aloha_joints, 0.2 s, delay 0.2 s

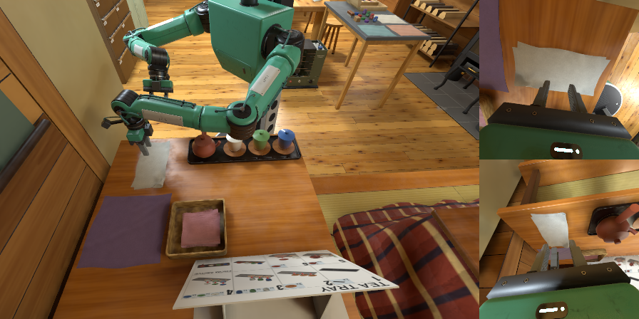R joints 70 35 -74 121 -123 75 31, 547 -27 152, 41 39 -82, -77 63 -9, 41. L joints 78 19 -78 75 76 -95 14, 682 78 94, 0 0 -100, -64 -76 0, 38. Torso joints 530. Base. Camera 837 745 725, -46 -45 -76, -72 69 2
[1.353, 0.339, -1.360, 1.313, 1.334, -1.651, 0.243, 0.35, 1.230, 0.616, -1.288, 2.117, -2.152, 1.303, 0.535, 0.37, 0.530, 0.000, 0.000, 0.000]

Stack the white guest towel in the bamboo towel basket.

[1.349, 0.339, -1.367, 1.310, 1.332, -1.642, 0.242, 0.35, 1.229, 0.613, -1.289, 2.117, -2.155, 1.304, 0.538, 0.37, 0.530, 0.000, 0.000, 0.000]
